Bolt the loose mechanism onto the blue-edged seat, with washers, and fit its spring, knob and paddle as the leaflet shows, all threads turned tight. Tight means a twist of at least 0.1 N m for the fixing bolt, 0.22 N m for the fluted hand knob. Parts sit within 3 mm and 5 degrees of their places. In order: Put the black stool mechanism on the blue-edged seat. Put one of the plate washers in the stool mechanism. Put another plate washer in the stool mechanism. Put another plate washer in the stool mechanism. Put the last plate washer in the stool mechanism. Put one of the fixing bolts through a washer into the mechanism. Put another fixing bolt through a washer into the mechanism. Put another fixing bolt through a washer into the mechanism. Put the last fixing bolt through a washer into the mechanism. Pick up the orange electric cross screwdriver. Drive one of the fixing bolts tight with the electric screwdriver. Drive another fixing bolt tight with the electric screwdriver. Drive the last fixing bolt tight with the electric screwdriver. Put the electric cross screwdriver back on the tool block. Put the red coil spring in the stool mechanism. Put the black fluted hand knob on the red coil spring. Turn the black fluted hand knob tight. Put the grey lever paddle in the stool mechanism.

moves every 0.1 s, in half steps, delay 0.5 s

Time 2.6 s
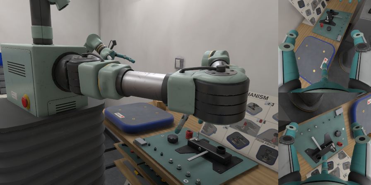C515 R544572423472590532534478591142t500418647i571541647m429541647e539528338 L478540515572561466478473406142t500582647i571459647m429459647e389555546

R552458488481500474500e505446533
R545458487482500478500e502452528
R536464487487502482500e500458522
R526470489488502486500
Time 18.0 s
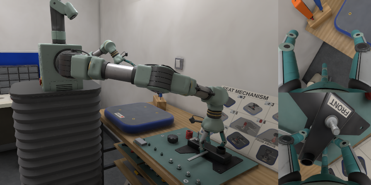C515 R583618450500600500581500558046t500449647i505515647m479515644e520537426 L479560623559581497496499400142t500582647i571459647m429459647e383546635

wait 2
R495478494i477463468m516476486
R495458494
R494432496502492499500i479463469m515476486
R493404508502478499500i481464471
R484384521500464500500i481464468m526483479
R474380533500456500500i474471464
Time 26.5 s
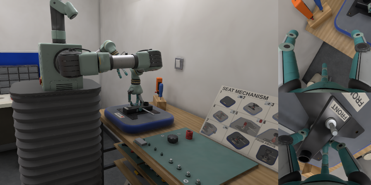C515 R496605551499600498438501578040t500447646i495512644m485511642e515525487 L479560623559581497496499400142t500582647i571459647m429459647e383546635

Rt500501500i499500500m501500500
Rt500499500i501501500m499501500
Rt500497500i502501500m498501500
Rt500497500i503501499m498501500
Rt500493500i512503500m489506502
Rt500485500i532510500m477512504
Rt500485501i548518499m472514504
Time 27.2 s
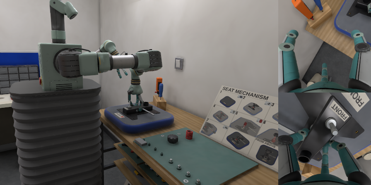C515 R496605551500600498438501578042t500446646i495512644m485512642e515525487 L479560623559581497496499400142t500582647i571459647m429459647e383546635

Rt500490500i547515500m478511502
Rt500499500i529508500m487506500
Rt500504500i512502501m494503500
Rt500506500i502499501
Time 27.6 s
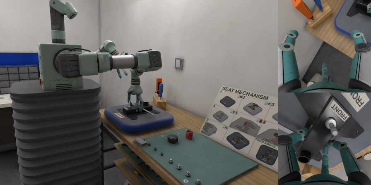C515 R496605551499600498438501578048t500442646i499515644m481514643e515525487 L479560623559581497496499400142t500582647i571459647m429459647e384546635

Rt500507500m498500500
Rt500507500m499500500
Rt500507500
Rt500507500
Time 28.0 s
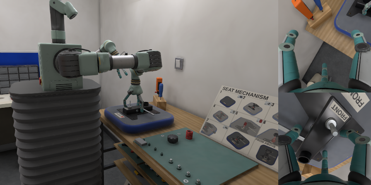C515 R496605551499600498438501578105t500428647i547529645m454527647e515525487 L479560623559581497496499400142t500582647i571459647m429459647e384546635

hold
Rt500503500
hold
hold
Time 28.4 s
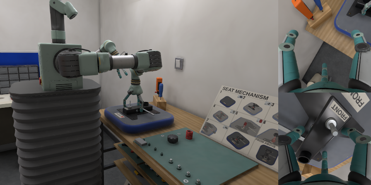C515 R496605551499600498438501578103t500436647i549529646m451528647e515525487 L479560623559581497496499400142t500582647i571459647m429459647e384546635

hold
R500498496
hold
hold
R500482496
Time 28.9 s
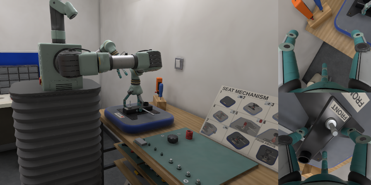C515 R496605551499600498438501578098t500443647i549529646m451528647e515525487 L479560623559581497496499400142t500582647i571459647m429459647e384546635

R498466496
R498450496e497462499
R498444496
R498442496
R498446496
R498460496
hold
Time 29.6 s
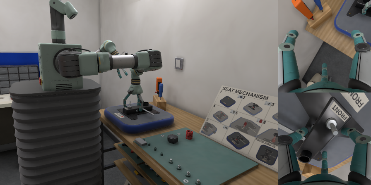C515 R496604550499600498438501578098t500443647i549529646m451528647e515524486 L479560623559581497496499400142t500582647i571459647m429459647e384546635

hold
hold
R499496498
hold
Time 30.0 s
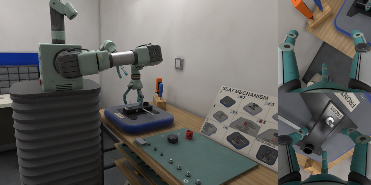C515 R496596550499600498438501578098t500443647i549529646m451528647e515518486 L479560623559581497496499400142t500582647i571459647m429459647e384546635

hold
Rt500497501i503502501m496502501
Rt500488502i510506502m489506502
Rt500482501i517510501m483510501
Rt500479499i518510500m482510499
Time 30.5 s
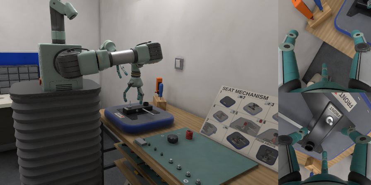C515 R496593550499600498438501578098t500443647i549529646m451528647e515516485 L479560623559581497496499400142t500582647i571459647m429459647e384546635

Rm488507498
Rt500492499i506503499
hold
Rt500501500
R499492494502500499500t500506500i497498500m504498500
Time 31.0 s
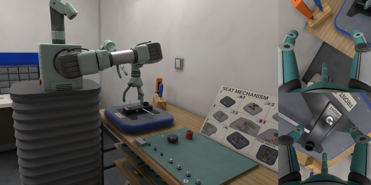C515 R496593550499600498438501578127t500428648i562536648m438536648e515516486 L479560623559581497496499400142t500582647i571459647m429459647e384546635

R502466481509494496500t500513500i490494500m511494500
R507438465518486491500
R518418433526478489500t500510499i491495499m509494499
R530418403528474489500t500506499i491495499m509494499
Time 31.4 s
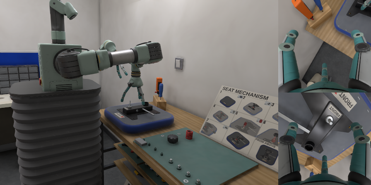C515 R496593550499600498438501578142t500417647i571541647m430541647e515516486 L479560623559581497496499400142t500582647i571459647m429459647e384546635

R546440377527468491500t500505500i491495500m510494500
R559466366522466494500t500505500i490494500m511494500
R572494366517462494500t500506500i489494500m512494500
R581510369511462490500t500508500i490494500m511494500
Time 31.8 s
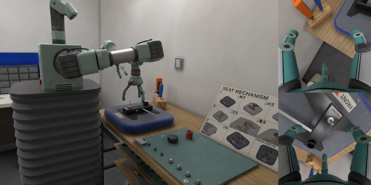C515 R497588548502600503435499576125t500430647i561535647m440535647e516514482 L479560624559581497496499400142t500582647i571459647m429459647e384546635

R585522374505462482500t500508500i490494500m511494498
R586528375497464477500t500509500i490494496m511494494e482508368
R585538378493464477500t500509500i490494493m510494491
R581550380488466479500t500509500i490494489m511493488
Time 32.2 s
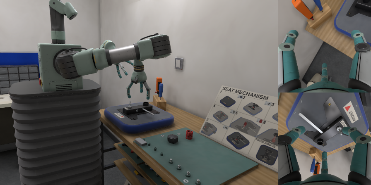C515 R504579531505598517423493564103t500436647i551529647m451528646e520508458 L479559623559581497496499400142t500582647i571459647m429459647e384546635

R576568387483468488500t500510498i489494489m510494491
R569582395479470497500t500512493i490494493m509494495
R559598411474474506500t500512489i490495496m508496498
R548606425473476513500t500512488i492496499m505497500
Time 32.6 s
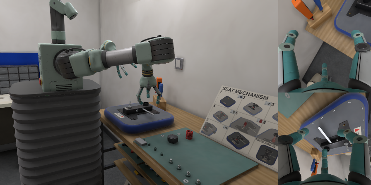C515 R517583512509597521412498547076t500446647i538522645m465521643e520511433 L479560623559581497496499400142t500582647i571459647m429459647e384546635

R533602448475480517500t500511492i495497499e516538532
R520590468478482518500t500508496e519534548
R507560483484488512500t500506499e516520546
R503532492t500505500
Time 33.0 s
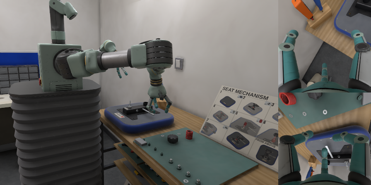C515 R529593495512598515405507531049t500460643i526515634m476513633e517515419 L479559623559581497496499400142t500582647i571459647m429459647e384546635

Rt500495502i497498499m503498499
Rt500503500i499500500m501500500
hold
Ri501501501m499501500
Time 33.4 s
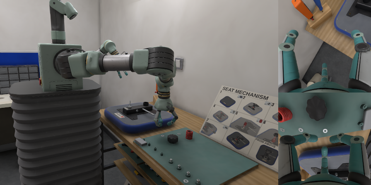C515 R535609487502600503402502520033t500473633i520511633m480511633e518520421 L479559623559581497496499400142t500582647i571459647m429459647e384546635

Ri501501500
hold
R498498501
hold
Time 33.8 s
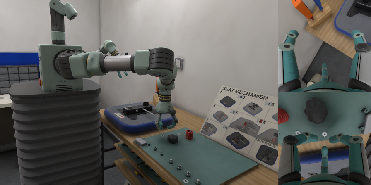C515 R535611486500600500402500518030t500474634i518510632m482511633e519522424 L479559623559581497496499400142t500582647i571459647m429459647e384546635

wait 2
R499522498
R500542500
R500554500
R500550500
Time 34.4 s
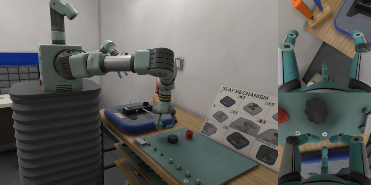C515 R535612486500600500402500518029t500477633i519511632m481511633e519522425 L479560623559581497496499400142t500582647i571459647m429459647e384546635

R499540498500502500500
R497532499
R497522499
R497514499
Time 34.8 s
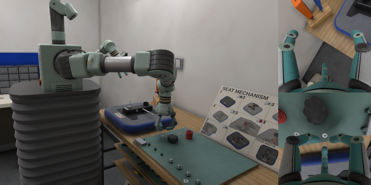C515 R535615487500600500402500518029t500477633i519512632m481511633e519523425 L479559623559581497496499400142t500582647i571459647m429459647e384546635

hold
hold
hold
R499500498
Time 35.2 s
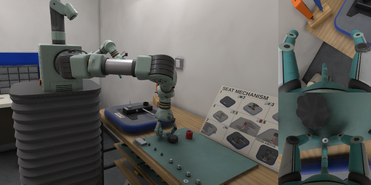C515 R535622487500600500402500518029t500477633i519512632m481511633e520528427 L479560623559581497496499400142t500582647i571459647m429459647e384546635

R499502498
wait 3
R497500499t500504500i497498500m503497500
Rt500505500
Ri496497500m504497500
Rt500504500i496498500m504498500
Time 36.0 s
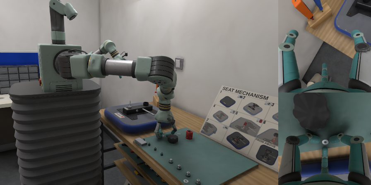C515 R535623487500600500402500519029t500478632i519512632m481512632e520529427 L479559623559581497496499400142t500582647i571459647m429459647e384546635

Rt500503500i496498500m504498500
R498498496t500503500i496498500m504498500
Rt500503500i496498500m504498500
Rt500504500i496498500m504498500
Rt500504500i496497500m504498500
Rt500500499i499499499m501499499
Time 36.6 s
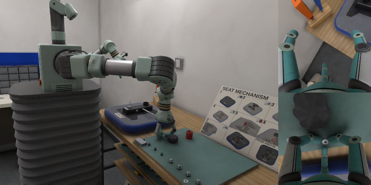C515 R535623487500600500402500519020t500482632i516509632m484509632e520529427 L479560623559581497496499400142t500582647i571459647m429459647e384546635

Rt500502498i497497497m504498497
Rt500502497i496497496m505497496
hold
Rm504498497
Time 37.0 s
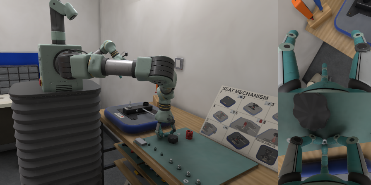C515 R535623487500600500402500518012t500486632i512508632m488507632e520529427 L479560623559581497496499400142t500582647i571459647m429459647e384546635

hold
hold
R499492498
R497486499
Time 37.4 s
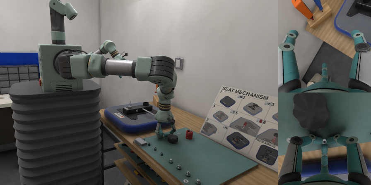C515 R535623487500600500402500518012t500486632i512507632m488507632e520529427 L479560623559581497496499400142t500582647i571459647m429459647e384546635

R497478499
R497472499500498500500
R495464498503492496500
R486454498504486494500
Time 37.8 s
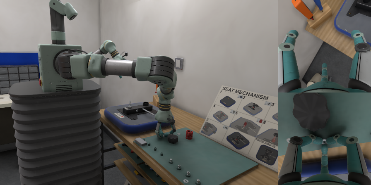C515 R535623487500600500402500518012t500485632i512507632m488507632e520529427 L479560623559581497496499400142t500582647i571459647m429459647e384546635

R464440495505476488500
R440426496505468487500
R413420500505460487500
R394422507503456487500e491446491
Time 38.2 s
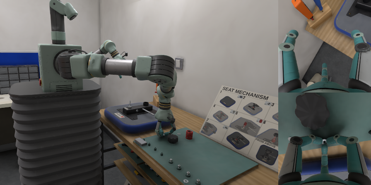C515 R535621487500600500402500518012t500485632i512507632m488507632e520528427 L479560623559581497496499400142t500582647i571459647m429459647e384546635

R386430522502452490500
R386442536499450494500
R394454552496450497500
R402466564496450500500
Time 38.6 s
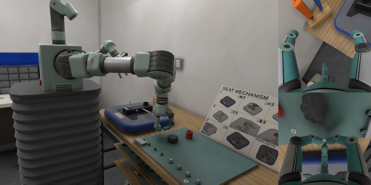C515 R531613487505600502400504508012t500485632i512507632m488507632e519523423 L479560623559581497496499400142t500582647i571459647m429459647e384546635

R413476576495450504500
R424488586496450506500e513482623
R439504597495452507500e512494632
R454522601493456508500
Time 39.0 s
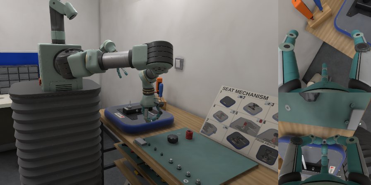C515 R516602489510599505402511484012t500485632i512507632m488507632e518515422 L479559623559581497496499400142t500582647i571459647m429459647e384546635

R469538591492462511500
R484548572490470512500
R493538544493480508500
R497524521
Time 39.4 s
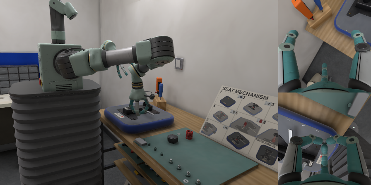C515 R502598500508600505409509459012t500485632i512507632m488507632e520511437 L479560623559581497496499400142t500582647i571459647m429459647e384546635

hold
hold
hold
hold
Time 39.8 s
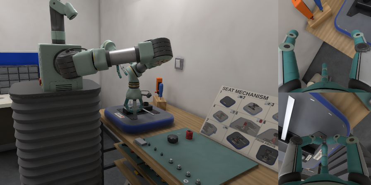C515 R496603515502600502420503440012t500485632i512507632m488507632e521513456 L479560623559581497496499400142t500582647i571459647m429459647e384546635

R499508498
R496518497
R496524497
R496522497
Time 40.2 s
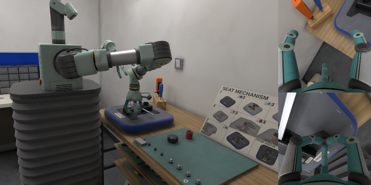C515 R496606518500600500423500436012t500485632i512507632m488507632e521515460 L479560623559581497496499400142t500582647i571459647m429459647e384546635

R499518498
R499516498
hold
hold
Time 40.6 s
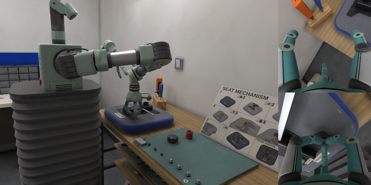C515 R495608518500600500423500436012t500485632i512507632m488507632e521516461 L479560623559581497496499400142t500582647i571459647m429459647e384546635

hold
hold
hold
hold
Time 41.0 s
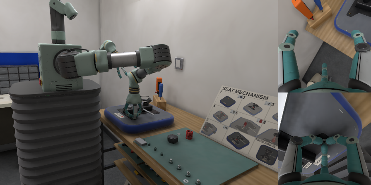C515 R495611518500600500423500436012t500485632i512507632m488507632e522519461 L479560623559581497496499400142t500582647i571459647m429459647e384546635

R500498496
hold
hold
R498498496
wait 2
Rt500501500i497499499m502499499
Rt500499500i499500500m501500500
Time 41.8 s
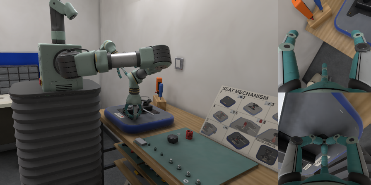C515 R495611518500600500423500436012t500485632i512507632m488507632e522519462 L479560623559581497496499400142t500582647i571459647m429459647e384546635

Rt500498500i501501500m499501500
Rt500497500i503502500m497502500
Rt500495500i506503500m495503500
Rm495503500
Rt500497500i504502500m496502500
hold
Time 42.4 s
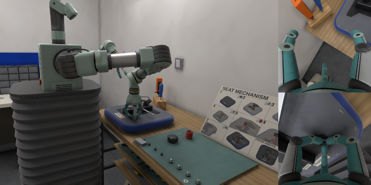C515 R495611518500600500423500436012t500485632i512507633m488507632e522519461 L479560623559581497496499400142t500582647i571459647m429459647e384546635

hold
hold
hold
hold
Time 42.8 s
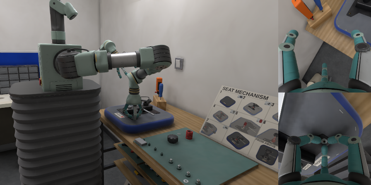C515 R495611518500600500423500436022t500481632i516509632m484509632e522519461 L479560623559581497496499400142t500582647i571459647m429459647e384546635

R502480495503502496500t500498500i501501500m498501500
R510462493505502493500
R532446484510504488500m499501500
R559442475513506485500
R589444463513508485500e497456417
R609448455513508485500
R626458452514510487500
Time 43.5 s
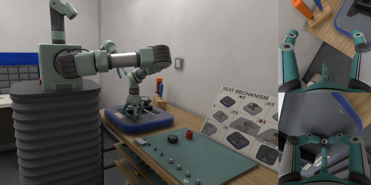C515 R495611518500600500423500437026t500479632i518510633m482510632e522519461 L479560623559581497496499400142t500582647i571459647m429459647e384546635

R634470450514512488500
R638486450511514495500
R639502452506518499500
R639518452495518504500
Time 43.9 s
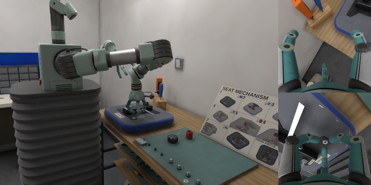C515 R503603515507600505421509439029t500477632i519511633m481511632e522513453 L479560623559581497496499400142t500582647i571459647m429459647e384546635

R636532451488518508500
R627542446486514512500
R616550445486512513500
R595556449488508517500
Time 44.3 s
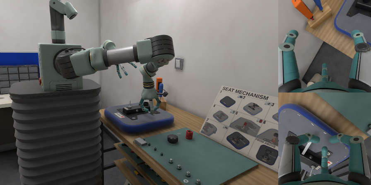C515 R522598508513598512419518444029t500477632i519511633m481511632e520510438 L479560623559581497496499400142t500582647i571459647m429459647e384546635

R573554458491506518500
R543540470494504514500
R522522485
hold
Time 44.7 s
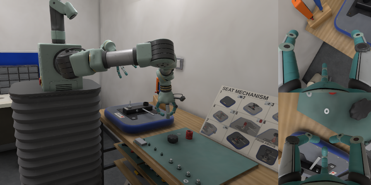C515 R544602501511599507413512452029t500477632i519511633m481511632e521514435 L479560623559581497496499400142t500582647i571459647m429459647e384546635

hold
hold
hold
R499520498
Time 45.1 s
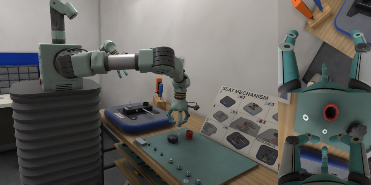C515 R557611494501600501411502455029t500477632i519511633m481511632e522521438 L479560623559581497496499400142t500582647i571459647m429459647e383546635

R499542498
R497552499
R497550499
R497540499
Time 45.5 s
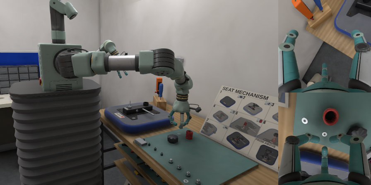C515 R557612494500600500411500455029t500477632i519511633m481511632e522523439 L479559623559581497496499400142t500582647i571459647m429459647e383546635

R497532499
R497522499
hold
hold
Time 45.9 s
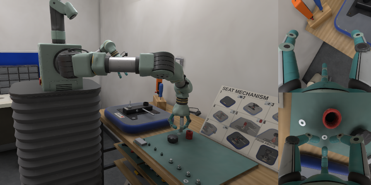C515 R558618494500600500411500455029t500477632i519511633m481511632e522526440 L479560623559581497496499400142t500582647i571459647m429459647e383546635

Rt500505500i496498500m503498500
Ri496497500m504498500
Rt500505500m504498500
Rt500504500i496497500m504498500
